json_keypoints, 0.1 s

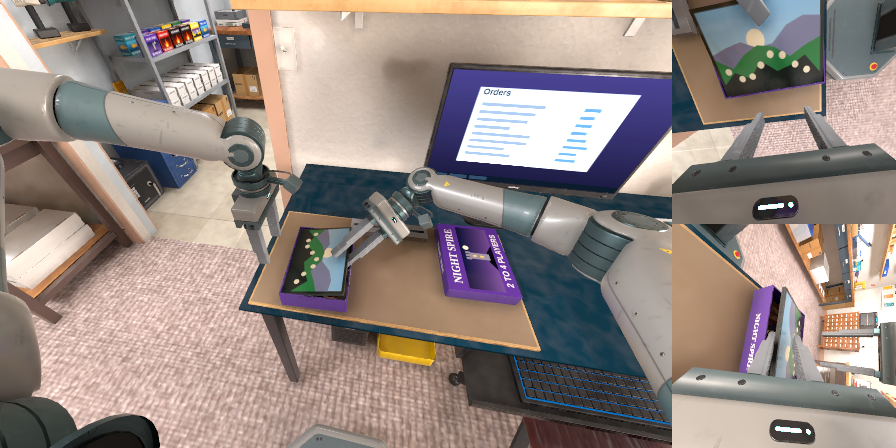R 528 80 85, -54 66 -52, -4 60 80, 33. L 506 250 117, 0 0 -100, -100 -5 0, 75. Base. Camera 136 17 588, 70 14 -70, 19 -98 0
{"right": {"points": [593.2, 0.7, 147.5, 528.9, 63.9, 64.1, 526.8, 95.4, 106.1]}, "left": {"points": [505.7, 249.9, 237.0, 458.7, 247.9, 117.0, 553.1, 252.9, 117.1]}, "base": [0.0, 0.0, 0.000]}

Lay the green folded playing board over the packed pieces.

{"right": {"points": [592.5, 5.1, 158.0, 528.9, 58.5, 67.5, 526.5, 94.5, 105.6]}, "left": {"points": [505.6, 250.3, 237.1, 458.6, 248.2, 117.0, 553.0, 253.1, 117.2]}}
